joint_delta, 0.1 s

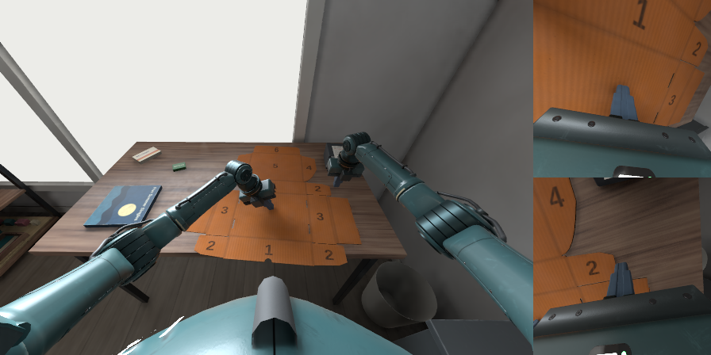R joints 60 21 -49 50 46 -81 20, 643 -253 43, 20 -1 -98, -4 -100 0, 0. L joints 46 12 -50 71 54 -73 38, 546 2 16, 15 -44 -89, -4 -90 43, 0. Torso joints 311. Base. Camera 111 3 546, 74 2 -67, 3 -100 0

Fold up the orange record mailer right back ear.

R489483499458491536491501 L495494493482498505494501 B500500500
